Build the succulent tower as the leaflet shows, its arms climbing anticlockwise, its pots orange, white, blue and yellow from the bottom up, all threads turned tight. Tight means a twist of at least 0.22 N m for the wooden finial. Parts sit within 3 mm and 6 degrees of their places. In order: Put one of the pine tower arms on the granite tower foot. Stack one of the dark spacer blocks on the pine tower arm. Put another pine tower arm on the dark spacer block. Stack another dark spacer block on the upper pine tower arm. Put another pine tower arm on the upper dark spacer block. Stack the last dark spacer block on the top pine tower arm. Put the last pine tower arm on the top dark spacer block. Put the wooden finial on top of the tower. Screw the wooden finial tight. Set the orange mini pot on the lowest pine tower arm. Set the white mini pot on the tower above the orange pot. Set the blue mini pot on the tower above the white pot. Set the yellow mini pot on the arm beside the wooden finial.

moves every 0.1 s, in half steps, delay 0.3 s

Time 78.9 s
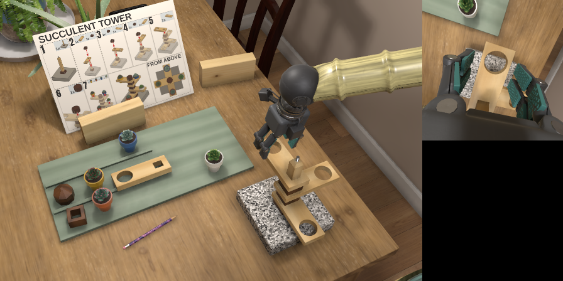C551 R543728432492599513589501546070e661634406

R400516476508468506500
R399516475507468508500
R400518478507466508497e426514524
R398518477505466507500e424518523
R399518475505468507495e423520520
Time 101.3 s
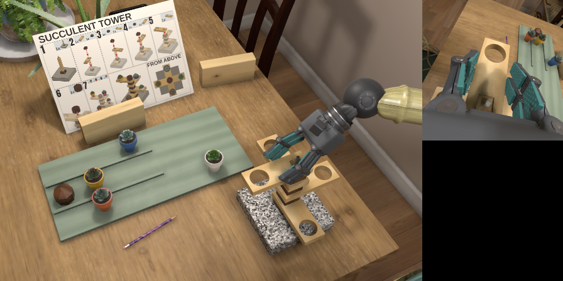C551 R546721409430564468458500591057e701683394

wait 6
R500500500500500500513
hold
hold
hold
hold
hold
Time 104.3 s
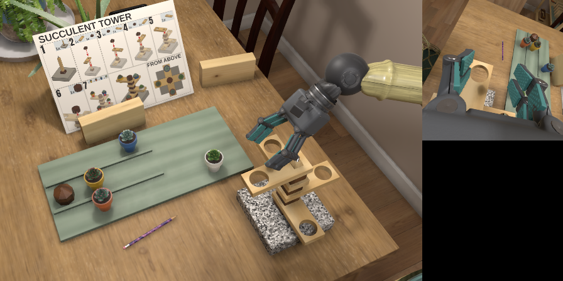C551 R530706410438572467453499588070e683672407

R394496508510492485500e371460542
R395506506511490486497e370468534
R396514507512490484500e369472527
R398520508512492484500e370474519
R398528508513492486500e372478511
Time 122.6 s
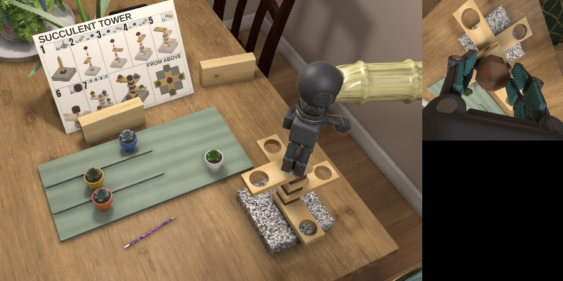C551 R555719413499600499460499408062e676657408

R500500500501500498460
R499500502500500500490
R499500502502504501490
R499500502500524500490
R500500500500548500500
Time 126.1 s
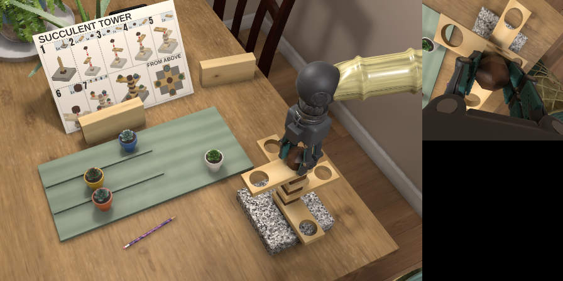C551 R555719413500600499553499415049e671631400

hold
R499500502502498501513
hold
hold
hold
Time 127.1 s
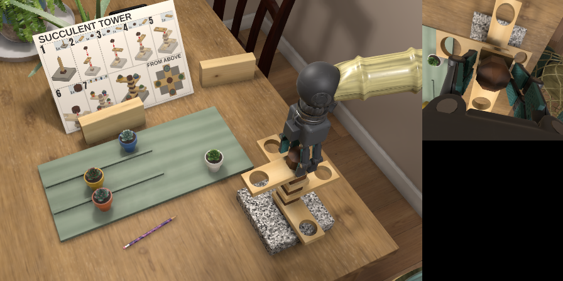C551 R555719414500600500546500411062e671630399

R499500497501402498500e508528511
R500500500501398498500
R500500500500398500500
R498500499502398501500
R498500499503398499500e505524509
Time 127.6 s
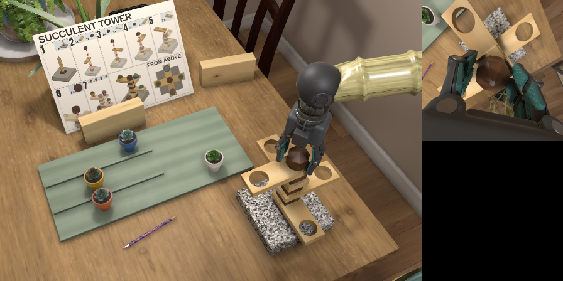C551 R556719414500600500596500472062e673636402

R498500499503398499500
R500500500501398498500
R501500498501398498500
R499500497501398498500e507524508
R498500499500398500500
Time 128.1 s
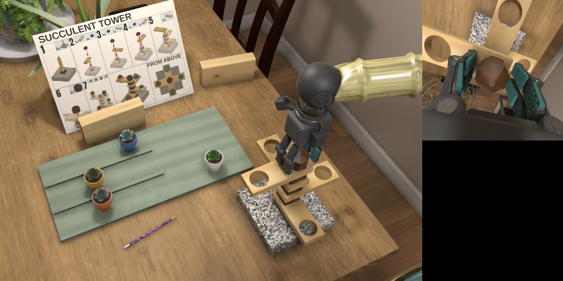C551 R555719414500600500577500564062e674642404

R499500502502398501500
R500500500503398499500
R499498497503398499500
R496498498501398498500e501520507
R498500499501398498500
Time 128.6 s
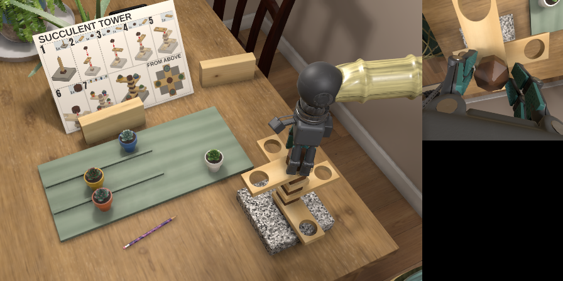C551 R556719414500600500489500599062e675647405

R500502500501398498500
R501500498501398498500
R498498499503398499500
R498498499502398501500e502520505
R500500500501398498500
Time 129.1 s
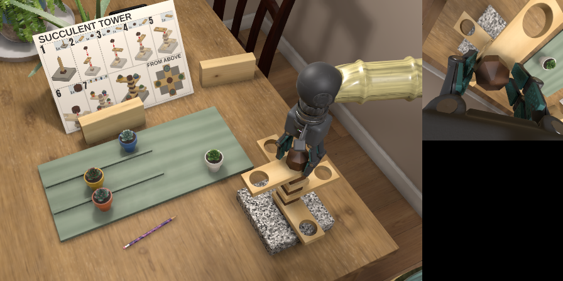C551 R556719414500600500411500546062e675651406

R500502500501398498500
R498500499501398498500
R498498499503398499500e503516504
R498500499502398501500
R501502498500414500500
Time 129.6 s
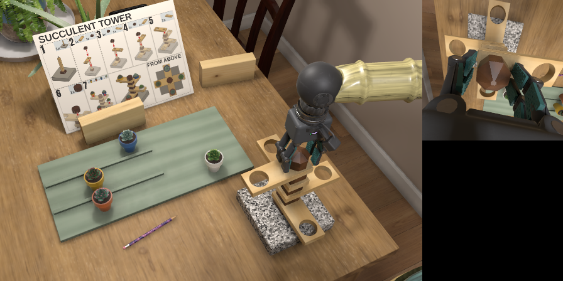C551 R555719414500600500412500452062e675655408

R500500500501436498500
R498498499501462498500
R498498499500486500500
hold
R500500500500500500460
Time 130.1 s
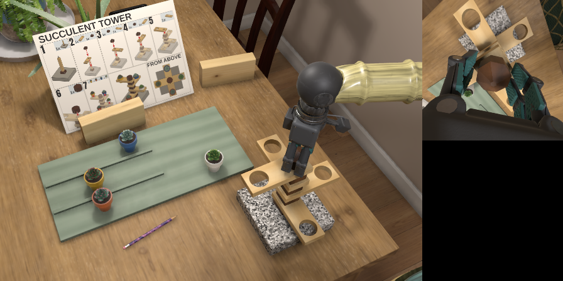C551 R555719414500600500464500407062e675657408

R498500499500500500460
R499500497500500500460
R499500502502500501490
R500500500502502501490
R500500500500516500490
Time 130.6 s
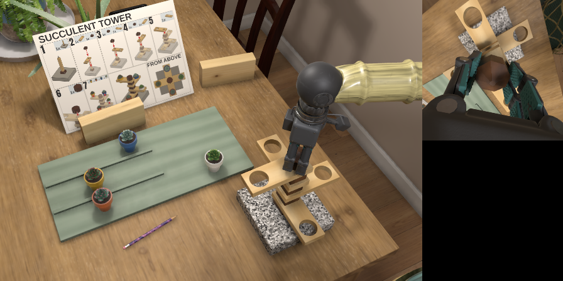C551 R555719413500600499466499406049e675657408

R500500500500536500500
R499500502500564500500e500498500
R499500502498588499500
R500500500499600502500
R500500500497602501500
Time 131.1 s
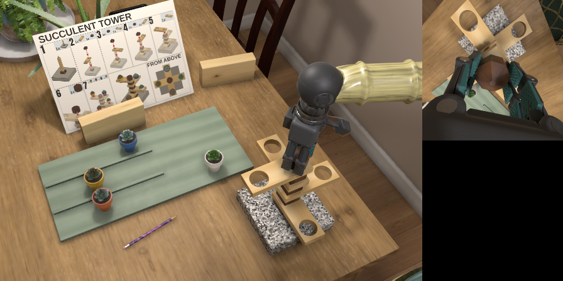C551 R555719413500600500441500419049e675657408

R500500500497602501500e499490497
R500500500496604503500
R499500502498602504500
R499500502498602504500
R499500502498602504500e504492495
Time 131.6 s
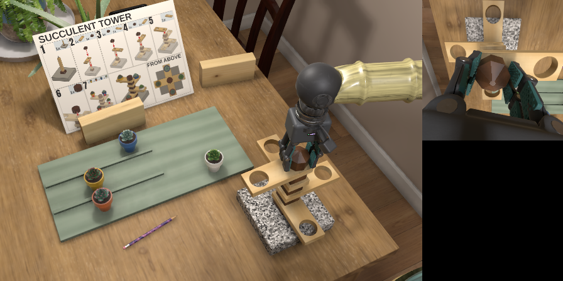C551 R555719413501600500400501503049e675653407

R499500502498602504500
R499500502500602504500
R499500502501602503500e505490494
R499500502501602503500
R499500502501602503500
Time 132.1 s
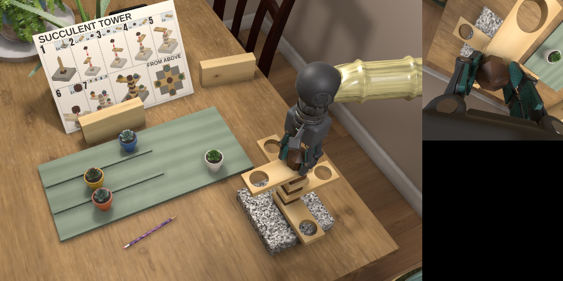C551 R555719413501600499447501584049e674649406

R499500502499604502500
R499500502499604502500e501486494
R499500502499602502500
R499500502499602502500
R499500502499602502500e498484495
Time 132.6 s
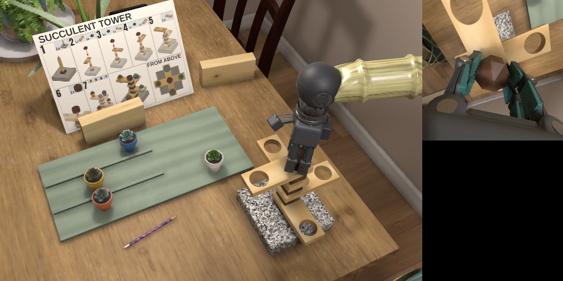C551 R555719413500600500541500591049e674644404

R499500502497602501500
R499500502496602503500
R499500502498602504500
R499500502498602504500e502486492
R499500502498602504500
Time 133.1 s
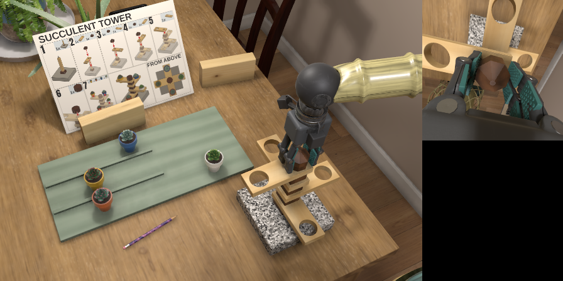C551 R555719413501600500599499517049e673639403

R499500502500602504500
R499500502500602504500e501482489
R499500502500586504500
R499500502501564503500
R499500502501540503500
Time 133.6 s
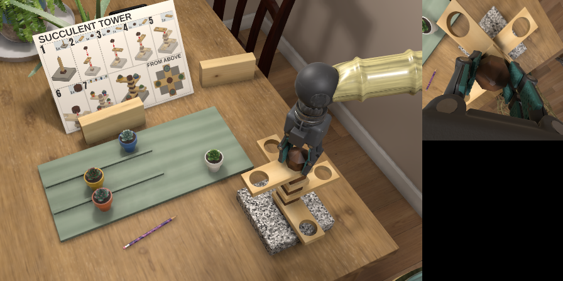C551 R555719413501600499569499428049e671633401

hold
hold
R500500500500500500500
hold
hold
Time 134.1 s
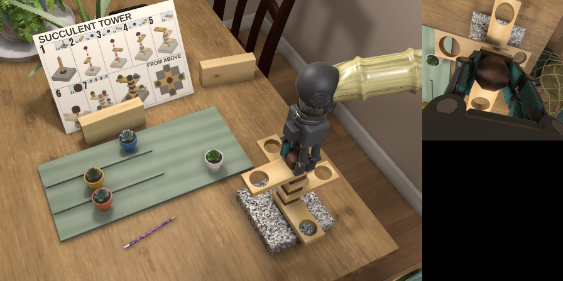C551 R555719413500600499542499409048e671630399

hold
hold
R500500500500500500514
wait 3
R498500499502486501500
R498500499502466501500
R500500500502442501500
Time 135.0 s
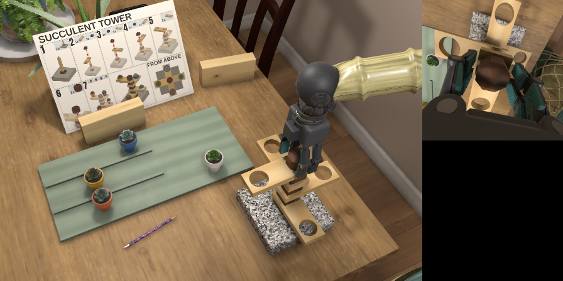C551 R556719413500600499542499409063e671630399

R500500500503416499500
R500500500503402499500e506528510
R498500499501398498500
R500500500501398498500
R498500499500398500500
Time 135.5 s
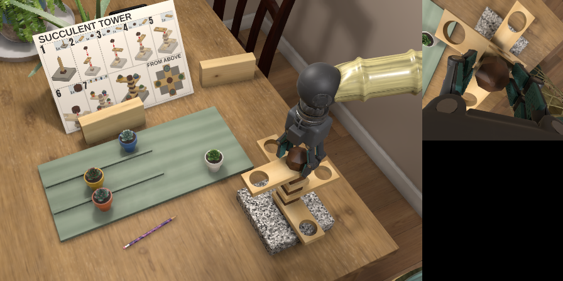C551 R555719414500600500582500443063e672635401

R498498499500398500500e506526510
R500500500503398499500
R500500500503398499500
R499500497501398498500
R498500499501398498500e507524508
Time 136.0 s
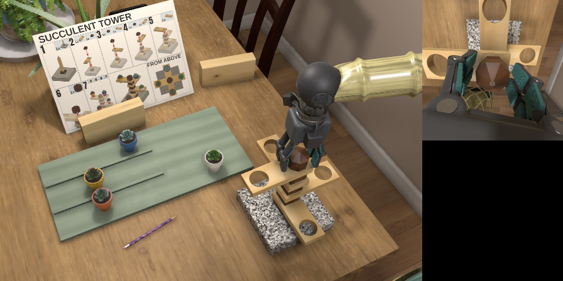C551 R555719414500600500593500537063e674641403

R498500499500398500500
R500500500500398500500
R500500500503398499500
R498500499503398499500
R498498499501398498500e504520506
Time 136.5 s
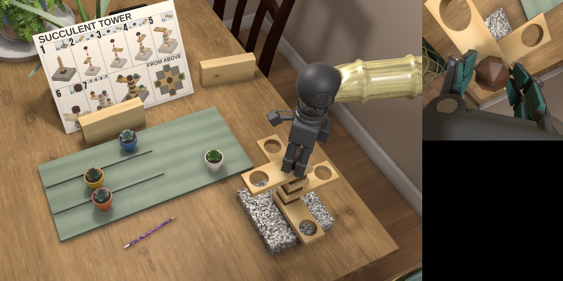C551 R555719414500600499521501598063e674646405

R500500500501398498500
R500502500500398500500
R499500497502398501500
R499498497503398499500
R498498499503398499500e499518506
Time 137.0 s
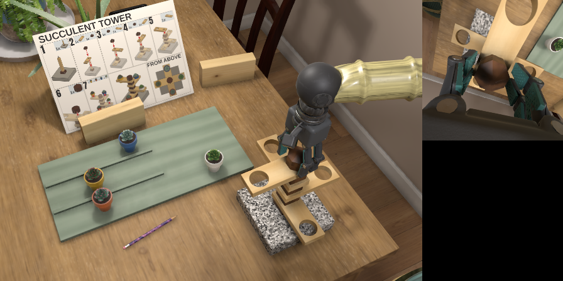C551 R555719414500600500430500572063e675650406

R498500499501398498500
R500502500501398498500
R500500500503398499500
R498500499503398499500e500516504
R498500499501398498500
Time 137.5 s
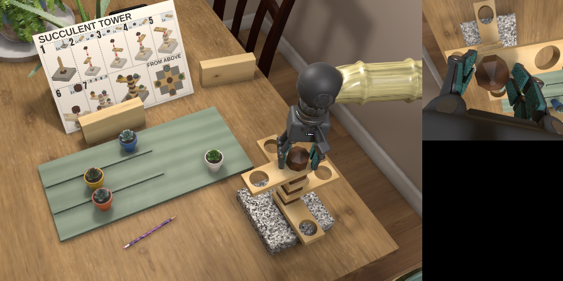C551 R555719414500600500402500482063e675654407

R500500500501410498500
R501498498500430500500
R499498497500456500500
R498500499
hold
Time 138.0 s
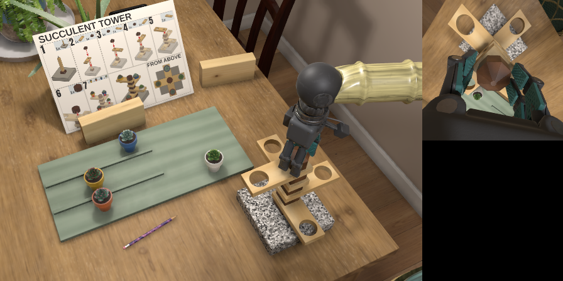C551 R555719414500600500454500411063e676657408

R500500500500500500500
R500498500500500500460
R498498499500500500460
R498500499500500500460
R500500500500500500460
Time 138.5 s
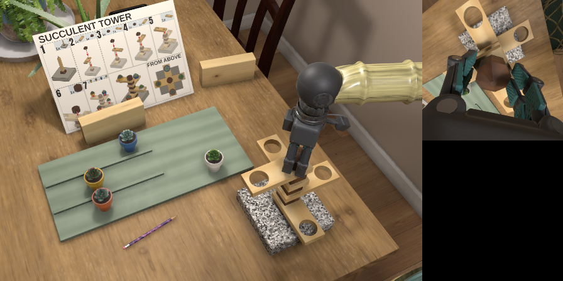C551 R556719414500600500466499406063e676657408

R500500500500500500490
R500500500502500501490
R500500500500512500490
R500500500500534500500e497502501
R500500500500560500500
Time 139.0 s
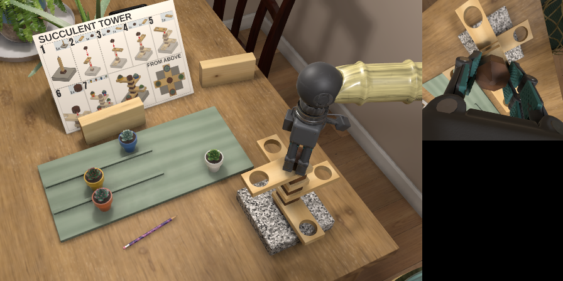C551 R555719413499600500467500406049e676657408

R500500500498584499500
R500502500498596499500
R500502500497602501500e499490497
R500502500497602501500
R500502500498602504500
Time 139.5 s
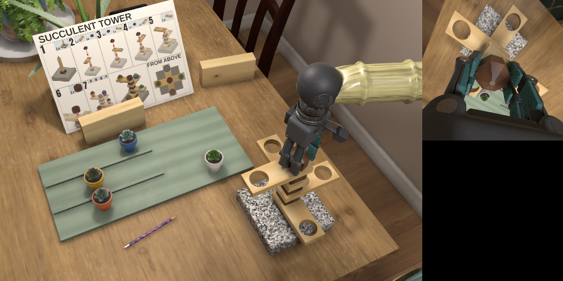C551 R555719413500600500418500443049e675655408

R500502500498602504500e503492495
R500502500498602504500
R500502500498602504500
R500502500498602504500e504494495
R499502502498604504500
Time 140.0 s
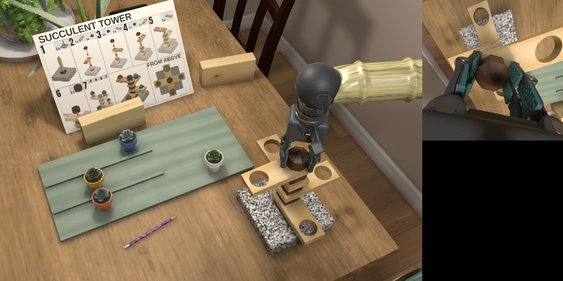C551 R555719413501600500407501536049e674651407

R499502502501604503500
R499502502499602502500
R499502502499602502500e503488495
R499502502499602502500
R499502502499602502500
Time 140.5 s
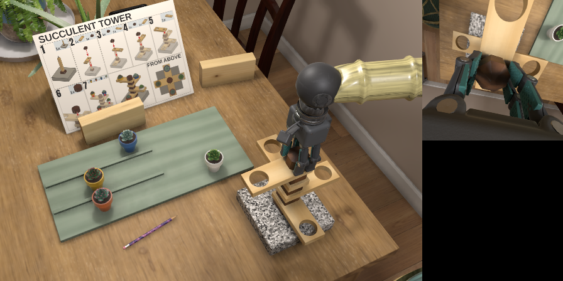C551 R555719413500600500479500598049e674647405

R499502502499602502500
R499502502499602502500e503488495
R499502502498602504500
R499502502498602504500
R499502502498602504500
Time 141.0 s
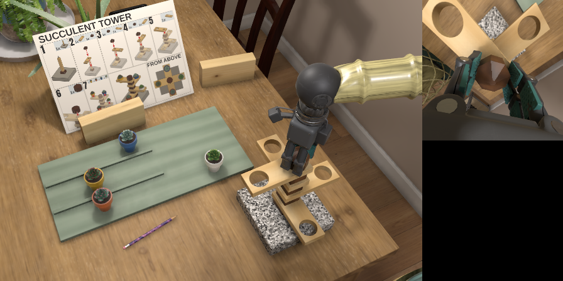C551 R555719413501600500569499572049e673642404

R499502502498602504500e499486493
R499500502498602504500
R499500502498604504500
R499502502498604504500e502484492
R499502502500602504500
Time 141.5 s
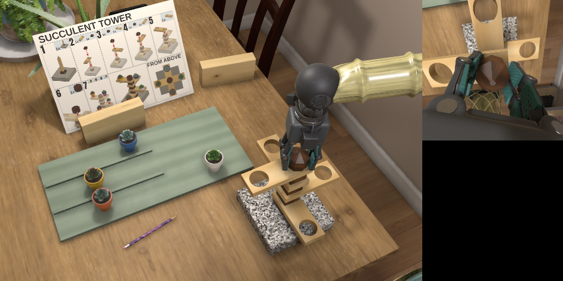C551 R555719413501600500598499483048e672636402

R499500502501590503500
R499500502501570503500
R499500502501544503500e504496495
R499500502502518501500
R499500502502504501500
